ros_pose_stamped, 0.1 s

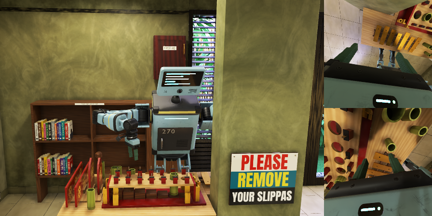R 450 -303 946, -4 7 -100, -87 -50 0, 59. L 430 266 1233, 0 0 -100, 0 -100 0, 110. Base. Camera 2142 -248 1538, -98 7 -17, 7 100 1
right_pose: {position: {x: 0.4504, y: -0.3028, z: 0.9463}, orientation: {x: -0.865, y: 0.500, z: 0.033, w: 0.020}}
right_gripper: {position: 0.0589}
left_pose: {position: {x: 0.4300, y: 0.2656, z: 1.2334}, orientation: {x: 1.000, y: 0.001, z: -0.001, w: 0.001}}
left_gripper: {position: 0.1100}
base: {forward: 0.0000, left: 0.0000, turn_left: 0.000}

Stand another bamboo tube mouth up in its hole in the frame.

right_pose: {position: {x: 0.4205, y: -0.3505, z: 0.9455}, orientation: {x: -0.865, y: 0.501, z: 0.023, w: 0.013}}
left_pose: {position: {x: 0.4300, y: 0.2657, z: 1.2335}, orientation: {x: 1.000, y: 0.001, z: -0.001, w: 0.001}}
base: {forward: -0.0002, left: 0.0000, turn_left: 0.000}
